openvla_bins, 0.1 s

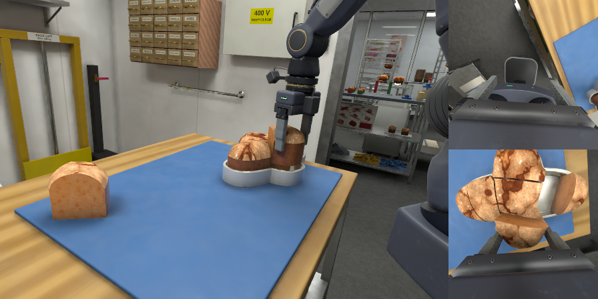R 161 -17 653, -7 95 31, 74 -16 65, 86. L 168 -48 70, -7 95 31, -39 -31 86, 110. Base. Camera 281, 7 -95 -31

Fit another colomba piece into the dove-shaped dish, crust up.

128 135 130 128 128 128 193 128 128 128 128 128 128 255 128 128 128
